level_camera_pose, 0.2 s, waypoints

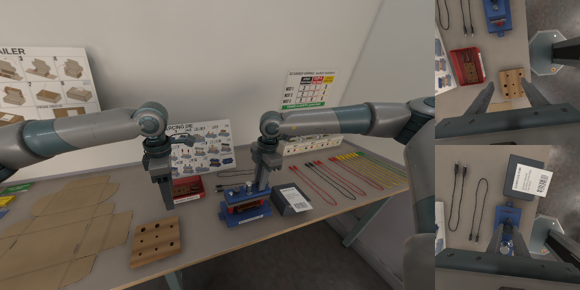R 169 431 428, 0 100 0, 28 0 -96, 24. L -155 378 327, 0 100 0, 29 0 -96, 76. Base. Camera 1377, 0 50 86, 100 0 0
R542608357500600500528500404024 L461595332500600500529500404076 B500500500

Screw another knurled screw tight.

R542608357500600500500500400000
